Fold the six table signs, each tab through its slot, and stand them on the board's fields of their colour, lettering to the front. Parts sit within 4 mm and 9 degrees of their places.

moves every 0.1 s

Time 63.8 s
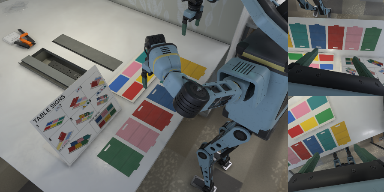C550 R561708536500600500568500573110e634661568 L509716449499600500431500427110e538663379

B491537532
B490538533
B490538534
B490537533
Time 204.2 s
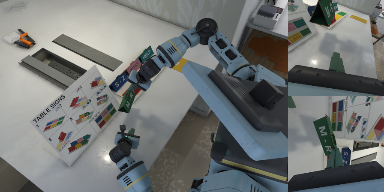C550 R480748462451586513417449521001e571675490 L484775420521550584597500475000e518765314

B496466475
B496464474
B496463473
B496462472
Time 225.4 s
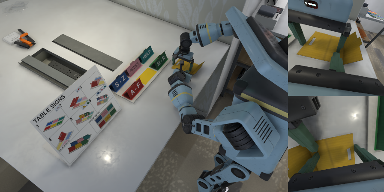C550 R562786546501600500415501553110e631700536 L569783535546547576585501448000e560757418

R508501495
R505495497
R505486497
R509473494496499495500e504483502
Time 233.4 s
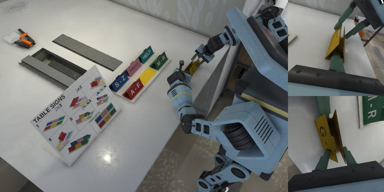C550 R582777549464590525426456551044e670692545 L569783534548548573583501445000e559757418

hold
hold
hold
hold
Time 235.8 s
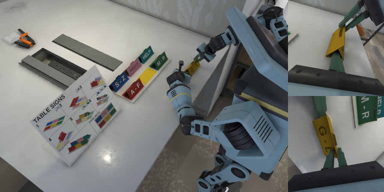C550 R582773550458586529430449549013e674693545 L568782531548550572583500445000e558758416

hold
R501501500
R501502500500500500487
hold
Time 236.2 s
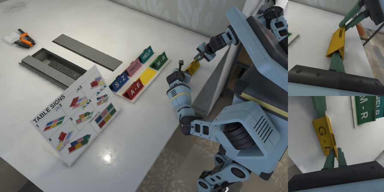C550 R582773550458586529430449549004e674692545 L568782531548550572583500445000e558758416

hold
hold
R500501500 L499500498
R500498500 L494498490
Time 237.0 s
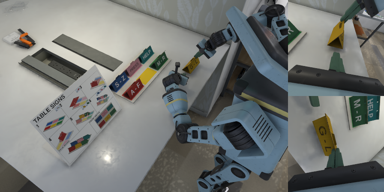C550 R580764548458586529430449549001e674689545 L560775519547550572583501445000e552761407

R463484483e462487499 L475497463e484509468
R455492478500499500500e453493497 L473501460
R453497477e451497494 L473499460
R454501477e450500491 L475501460
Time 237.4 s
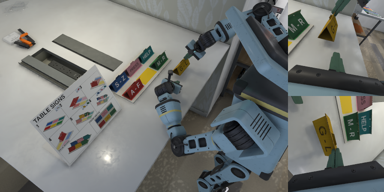C550 R561761539458586529429449548001e656686544 L548775502547550572583500445000e546765393

R453500477 L474499461
R454500477499499500500 L474500460
R453500477 L474501460
R454500478500499500500 L474500461
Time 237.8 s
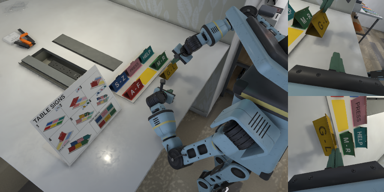C550 R540761529458586528428450548001e635687538 L537775485547550572583501445000e541766378

R455501478e457504477 L475499462
R462501481e464503478 L479500467
R471500485 L484500475
R484500492 L491501486
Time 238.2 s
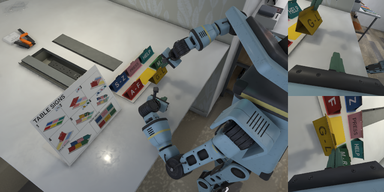C550 R525761522458586528428450548001e619689529 L528775472548550572583500445000e538765367

hold
hold
hold
L500500500
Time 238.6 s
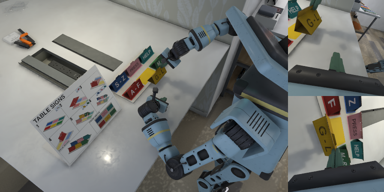C550 R525761522458586528428449547001e618689528 L528775472548550572583500445000e538764366

hold
R500500500
R501499500
hold
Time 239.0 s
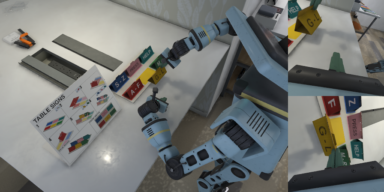C550 R525761522458586528428449547001e618689528 L528775472548550572583500445000e538764366

hold
hold
hold
hold
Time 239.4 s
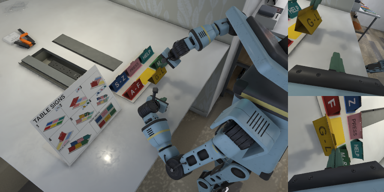C550 R525761522458586528428449547001e619689528 L528775472548550572583500445000e538764366

R488500507500499500500
R476501515
R468507521
R466512522500499500500
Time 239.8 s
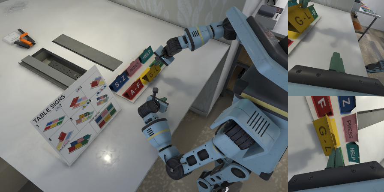C550 R514763529458586528427450547001e613693524 L528775472548550572583500445000e538764366

R475518516
R486521509
R495519504
R498514501500500501533
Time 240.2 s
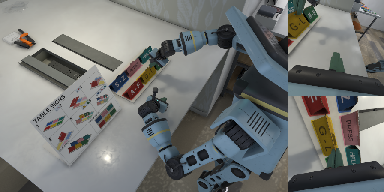C550 R509770532457586527427449546001e607702517 L528775472548550572583500445000e538764366

R499507500
hold
hold
hold
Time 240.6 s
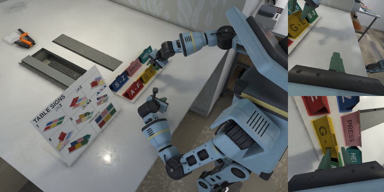C550 R509772532457586527427449546034e607703517 L528775472548550572583500445000e538764366

hold
hold
hold
hold
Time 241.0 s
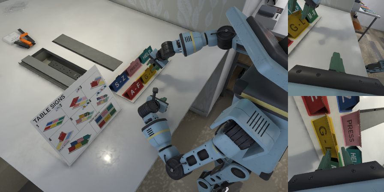C550 R509772532457586527427449546034e607703517 L528775472548550572583500445000e538764366

hold
R500484500e501486503 L500497500500500500540
R502467499 L500495500500500500540
R509458494 L500492500500500500540
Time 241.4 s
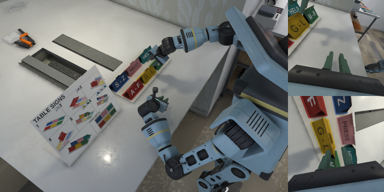C550 R509762532457586527428449546034e608698518 L528773472548550572583500445026e538764366

R519461487500500499540 L500492500500500500540
R531471480500500500540 L500492500500500500540
R540483474500500500540e529473521 L500492500500500500540
R544490471500500499540e528476518 L500491500500500500540
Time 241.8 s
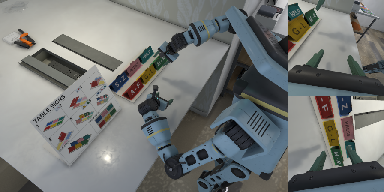C550 R524751523457586528428449546072e618686527 L528769472548550572583500445084e537764366

R544490470500500499540e526481515 L500491500500500500533
R545494470500500499531e525486514 L500493499
R544492471e523486511 L500491500
R537494476e518489508 L500492500
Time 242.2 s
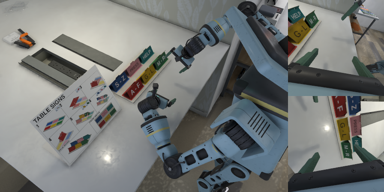C550 R543747510457586528427449546110e629678533 L528766472548550572583500445110e536763366

R528495481e513492505 L500494500
R516498489e507496503
R505499496e502498501
hold
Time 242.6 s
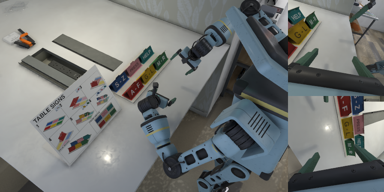C550 R549747506457586528427449546110e632676534 L528765472548550572583500445110e535762367

hold
hold
L500500500
hold
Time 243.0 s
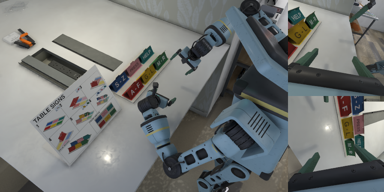C550 R548746506457586528427449546110e632676534 L528765472548550572583500445110e535762367

hold
hold
hold
hold
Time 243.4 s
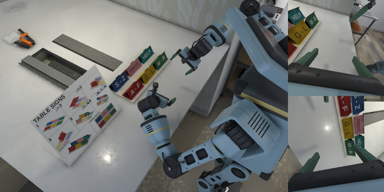C550 R548747506458586528427449546110e632676534 L528765472548550572583500445110e535762367

hold
hold
hold
hold
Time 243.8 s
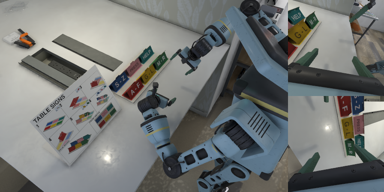C550 R548747506458586528427449546110e632676534 L528765472548550572583500445110e535762367

hold
hold
hold
hold
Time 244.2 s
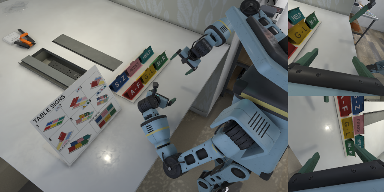C550 R548747506458586528427449546110e632676534 L528765472548550572583500445110e535762367

hold
hold
hold
hold
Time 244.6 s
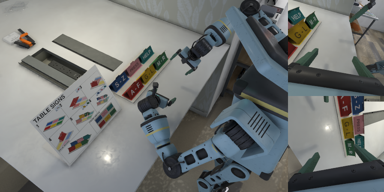C550 R548747506458586528427449546110e632676534 L528765472548550572583500445110e535762367

hold
hold
hold
hold
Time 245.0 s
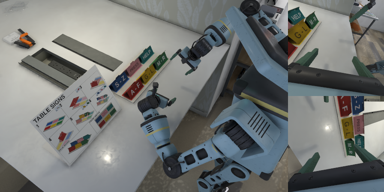C550 R548747506458586528427449546110e632676534 L528765472548550572583500445110e535762367

hold
hold
hold
hold
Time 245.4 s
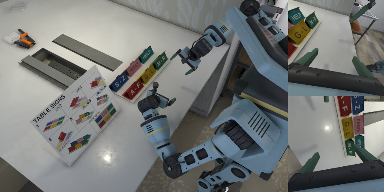C550 R548747506458586528427449546110e632676534 L528765472548550572583500445110e535762367

hold
hold
hold
hold
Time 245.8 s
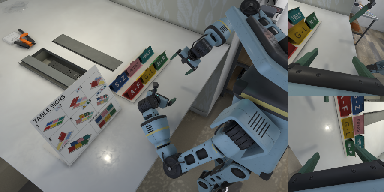C550 R548747506458586528427449546110e632676534 L528765472548550572583500445110e535762367

hold
hold
hold
hold
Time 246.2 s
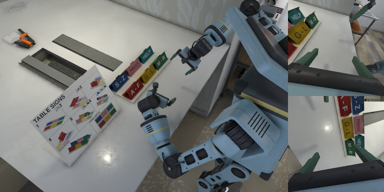C550 R548747506458586528427449546110e632676534 L528765472548550572583500445110e535762367

hold
hold
hold
hold
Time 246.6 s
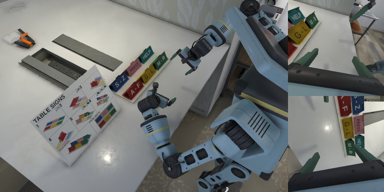C550 R548747506458586528427449546110e632676534 L528765472548550572583500445110e535762367

hold
hold
hold
hold
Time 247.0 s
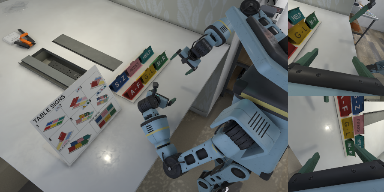C550 R548747506458586528427449546110e632676534 L528765472548550572583500445110e535762367

hold
hold
hold
hold
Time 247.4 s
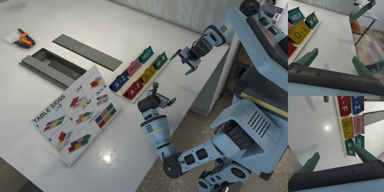C550 R548747506458586528427449546110e632676534 L528765472548550572583500445110e535762367

hold
hold
hold
hold
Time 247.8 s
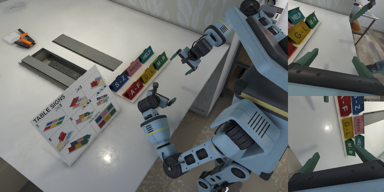C550 R548747506458586528427449546110e632676534 L528765472548550572583500445110e535762367

hold
hold
hold
hold
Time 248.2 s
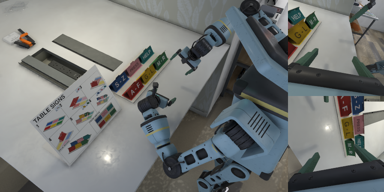C550 R548747506458586528427449546110e632676534 L528765472548550572583500445110e535762367

hold
hold
hold
hold
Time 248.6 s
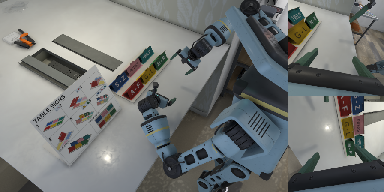C550 R548747506458586528427449546110e632676534 L528765472548550572583500445110e535762367

hold
hold
hold
hold
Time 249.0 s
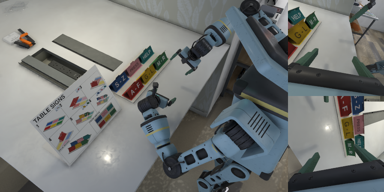C550 R548747506458586528427449546110e632676534 L528765472548550572583500445110e535762367

hold
hold
hold
hold
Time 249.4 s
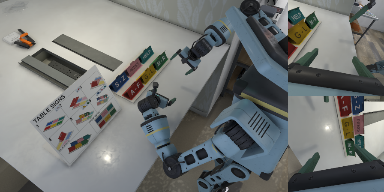C550 R548747506458586528427449546110e632676534 L528765472548550572583500445110e535762367

hold
hold
hold
hold
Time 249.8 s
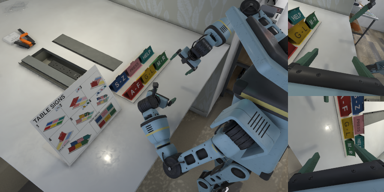C550 R548747506458586528427449546110e632676534 L528765472548550572583500445110e535762367

hold
hold
hold
hold
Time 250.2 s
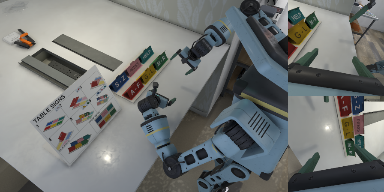C550 R548747506458586528427449546110e632676534 L528765472548550572583500445110e535762367

hold
hold
hold
hold
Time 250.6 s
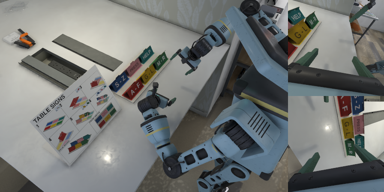C550 R548747506458586528427449546110e632676534 L528765472548550572583500445110e535762367

done
